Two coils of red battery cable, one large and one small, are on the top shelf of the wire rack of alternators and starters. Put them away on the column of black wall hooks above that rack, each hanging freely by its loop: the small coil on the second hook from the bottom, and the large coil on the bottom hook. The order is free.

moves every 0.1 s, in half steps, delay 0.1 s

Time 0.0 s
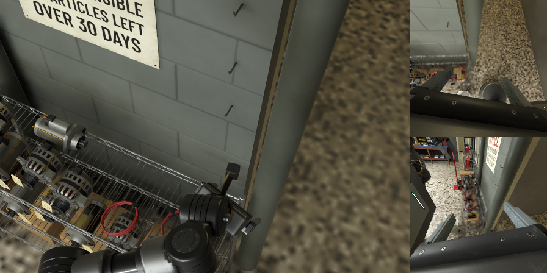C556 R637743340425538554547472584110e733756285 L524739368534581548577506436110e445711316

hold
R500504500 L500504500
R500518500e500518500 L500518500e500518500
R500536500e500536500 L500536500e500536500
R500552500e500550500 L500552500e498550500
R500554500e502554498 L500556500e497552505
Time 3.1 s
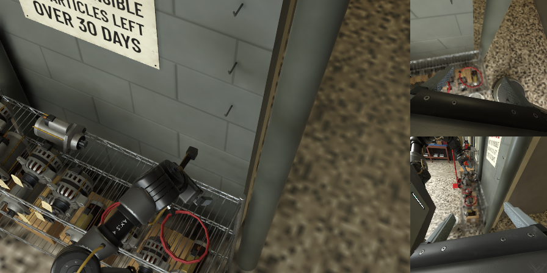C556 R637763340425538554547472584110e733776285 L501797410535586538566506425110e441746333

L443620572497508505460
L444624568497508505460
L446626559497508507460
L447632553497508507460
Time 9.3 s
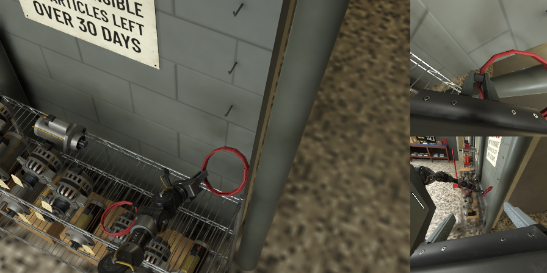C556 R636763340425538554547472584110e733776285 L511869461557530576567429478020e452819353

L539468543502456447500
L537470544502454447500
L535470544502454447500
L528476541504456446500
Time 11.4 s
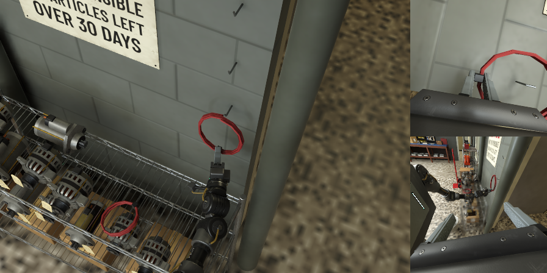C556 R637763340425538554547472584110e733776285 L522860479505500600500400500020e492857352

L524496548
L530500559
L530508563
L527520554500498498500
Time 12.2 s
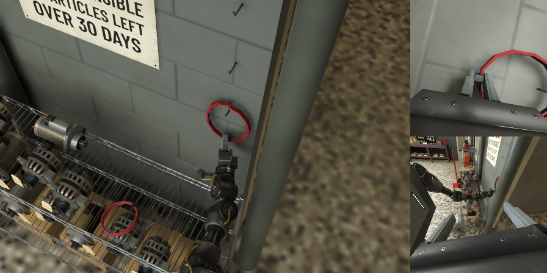C556 R637763341425538554547472584110e733776285 L529864495504500600499400500020e507854366

L500508500
hold
hold
L500502498
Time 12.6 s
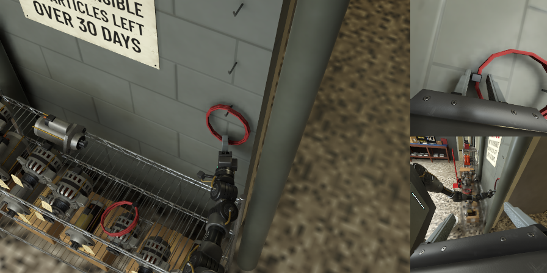C556 R637763340425538554547472584110e733776285 L529867495504500600499400500043e509854367

hold
hold
hold
hold
L498500492
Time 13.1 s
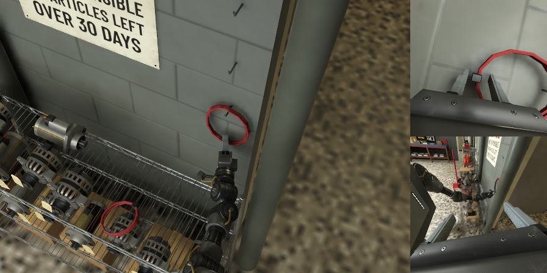C556 R637763340425538554547472584110e733776285 L529868495504500600499400500046e509854367

L496500480
L485498464
L473496452
L449494445498494492500
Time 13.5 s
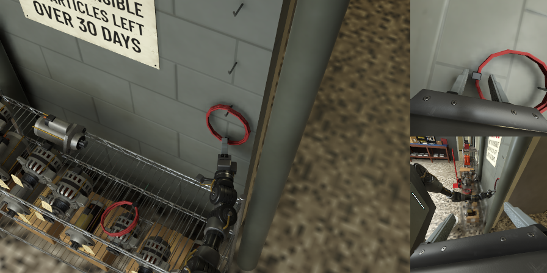C556 R637763340425538554547472584110e733776285 L528868491504500600499400500046e506855364

L428494445497486482500
L411492452494474467500
L403494460491466455500
L398496465487458445500
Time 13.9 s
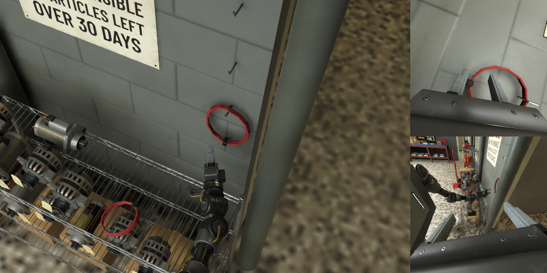C556 R636763340425538554547472584110e733776285 L516867482496503600488401502046e498859353

L394498465487454443500
L394498465487454441500
L395502463489454443500
L396504459489454443500
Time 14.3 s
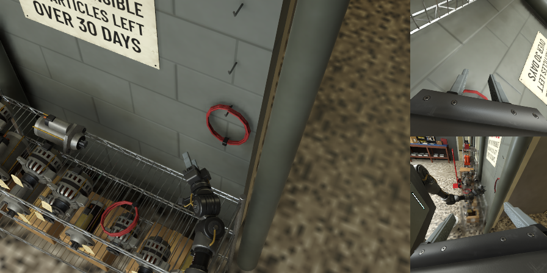C556 R637763340425538554547472584110e733776285 L494866474470519593448414501046e499862348

L400508456487454443500
L403510451487454441500
L408512446487454441500
L415516439487454443500
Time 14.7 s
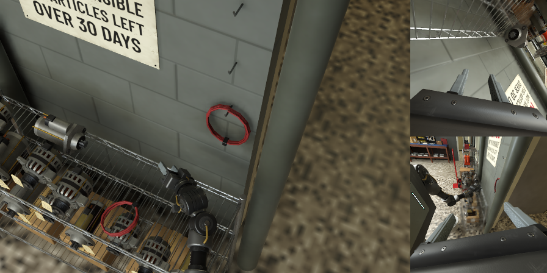C556 R637763340425538554547472584110e733776285 L477867466456538581424435489046e503863348

L422520433487454443500
L431526426487454441500
L440530420487454441500
L454540417485454442500
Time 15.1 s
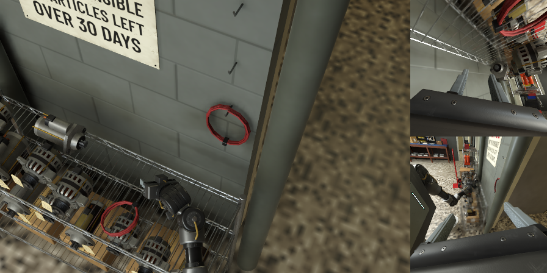C556 R637763340425538554547472584110e733776285 L460872452454565561411470465046e505863350

L465544423485456444500
L478546439487458445500
L488546458489462451500
L496538478491470463500
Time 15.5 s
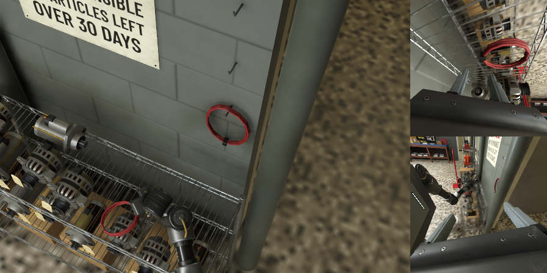C556 R636763340425538554547472584110e733776285 L454879439465582545417495445046e503861352

L497526493492482477500
L498512500496490489500
hold
hold
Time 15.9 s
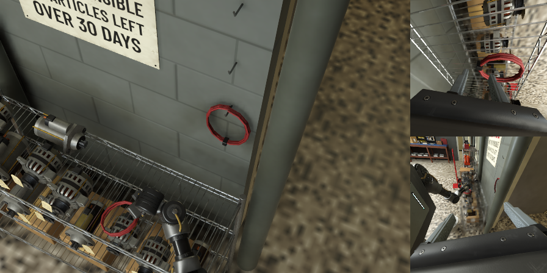C556 R637763340425538554547472584110e733776285 L454885437475590537427507433046e502859357

hold
L493516507500498500500
L485534517500496500500
L478554525500494498500
L475562529500494500500
